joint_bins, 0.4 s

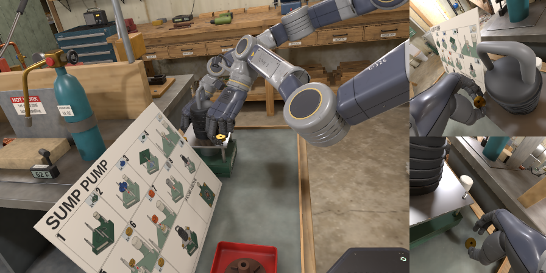R joints 41 70 -97 49 100 -38 -23, 649 -261 50, -5 11 -99, 92 39 0, 34, tips 15 22 124, 24 71 126, 6 71 125, -10 40 66, -21 39 59. L joints -17 61 -60 60 12 -109 111, 540 -61 143, 9 -6 -99, -61 -79 -1, 19, tips 15 -31 124, 24 -64 125, 6 -65 125, -10 -43 56, -22 -42 51. Torso joints 606. Base. Camera 441 638 546, 18 -85 -49, -98 -12 -15

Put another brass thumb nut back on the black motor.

128 128 128 128 128 128 128 90 128 128 128 128 128 128 128 128 128 128 128 128 128 128 128 128 126 128 128 127 129 129 60 126 141 131 129 119 130 128 122 130 128 128 128 128 128 128 128 128 128 128
